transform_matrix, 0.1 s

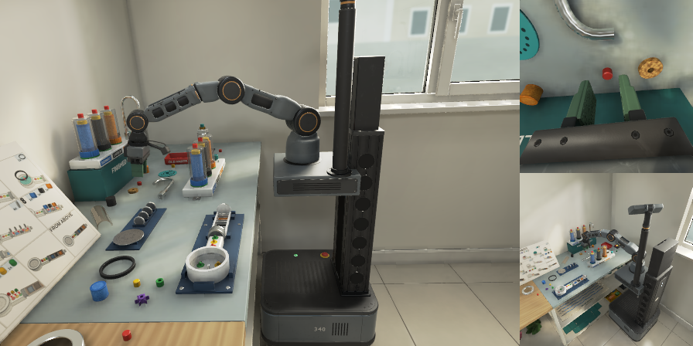R 671 187 53, 14 2 -99, -12 99 0, 34. Base. Camera 166 1244 427, 5 -94 -35, -100 -4 -4
matrix: -0.983 -0.118 0.144 0.671 -0.117 0.993 0.017 0.187 -0.145 0.000 -0.989 0.053; gripper: 0.034
base: 0.000 0.000 0.000

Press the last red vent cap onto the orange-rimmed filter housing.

matrix: -0.984 -0.110 0.143 0.674 -0.109 0.994 0.016 0.189 -0.144 0.000 -0.990 0.037
